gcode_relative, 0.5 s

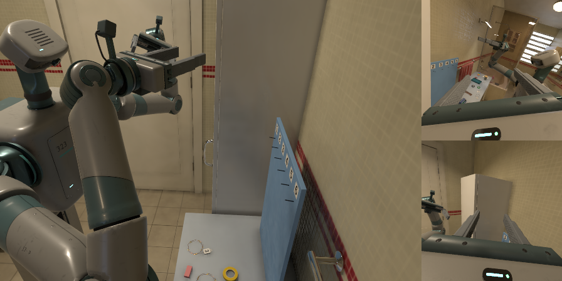R 465 35 787, 42 91 1, 91 -42 -3, 70. L 265 309 702, 35 -94 -7, -83 -34 43, 128. Camera 648 -590 952, -17 84 -52, 98 20 1

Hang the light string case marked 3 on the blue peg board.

T1 G91 G1 X20.0 Y26.6 Z-112.9 A-6.0 B-15.3 C10.5 S70.4
T2 G91 G1 X-0.1 Y0.0 Z0.0
